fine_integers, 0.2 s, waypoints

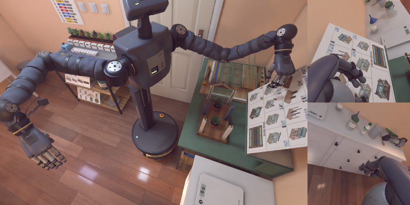R 163 -620 358, 0 0 -100, 100 0 0, 96, tips 15 -12 123, 21 106 124, 4 106 125, -13 107 122, -28 104 102. L 611 284 369, 3 -10 -99, -69 72 -9, 20, tips 15 -29 124, 24 -64 126, 7 -64 125, -10 -40 66, -21 -39 60. Base. Camera 619 -445 913, -49 38 -79, 69 72 -8
16346,-61970,35770,-22167,-22225,40,9600,1496,-1209,12305,2111,10569,12422,396,10635,12531,-1254,10672,12161,-2815,10438,10221,61108,28377,36908,11692,-28995,1594,1959,1469,-2937,12408,2414,-6402,12553,687,-6390,12511,-979,-4029,6637,-2145,-3864,5980,0,0,0

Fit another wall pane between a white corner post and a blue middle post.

16273,-61981,35775,-22182,-22230,23,9600,1492,-1200,12307,2113,10562,12425,393,10631,12533,-1256,10666,12164,-2816,10434,10224,61130,28274,36997,11692,-29003,1575,1981,1469,-2998,12408,2412,-6407,12552,697,-6377,12509,-981,-4032,6639,-2124,-3857,5982,255,9,724
